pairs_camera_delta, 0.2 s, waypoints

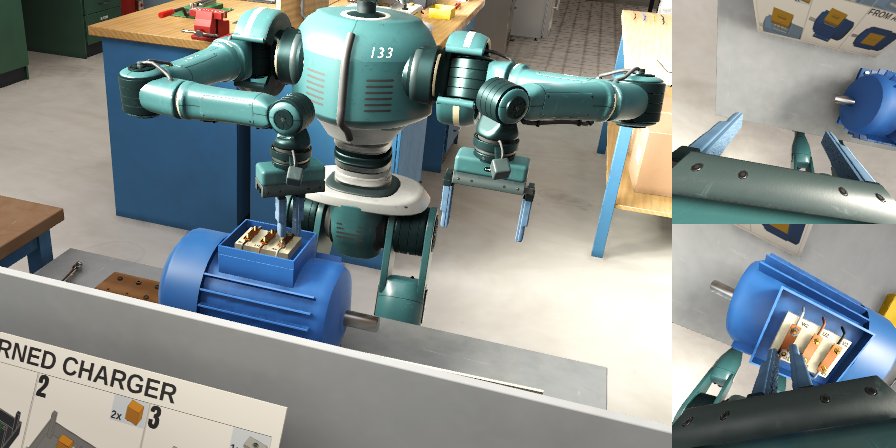R -82 8 1330, -5 90 43, -94 11 -33, 16. L 237 3 1226, -6 90 44, -95 -19 26, 110. Base. Camera 850, 5 -90 -44

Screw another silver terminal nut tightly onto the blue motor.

R: position x=+0 y=+0 z=-1 rotation rx=+0.9 ry=-15.3 rz=-7.4 | L: position x=+0 y=+0 z=+0 rotation rx=-0.3 ry=+0.1 rz=-0.4 | base forward=+0 left=+0 turn_left=+0.0
